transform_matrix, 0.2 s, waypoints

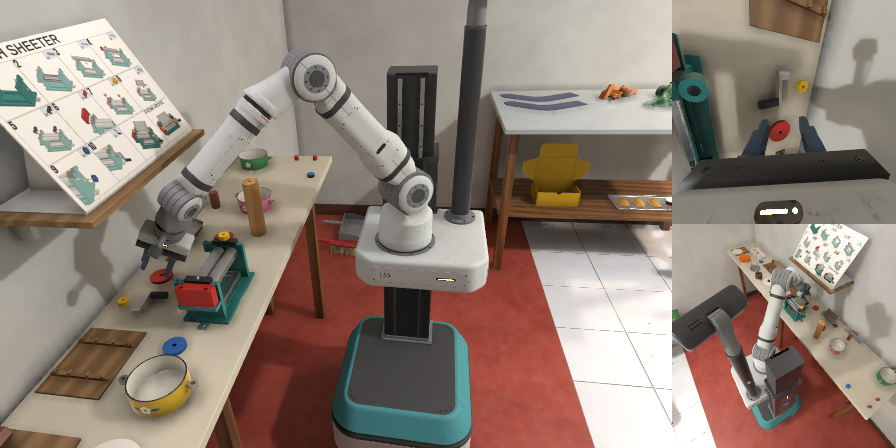R 374 -559 92, -4 -52 -85, 22 -84 50, 42. Base. Camera 1151 75 713, -84 -20 -51, -20 98 -6
matrix: 0.974 0.223 -0.044 0.374 0.168 -0.836 -0.523 -0.559 -0.154 0.502 -0.851 0.092; gripper: 0.042
base: 0.000 0.000 0.000

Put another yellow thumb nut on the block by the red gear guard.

matrix: 0.842 0.538 -0.048 0.384 0.431 -0.723 -0.540 -0.575 -0.325 0.434 -0.840 0.083
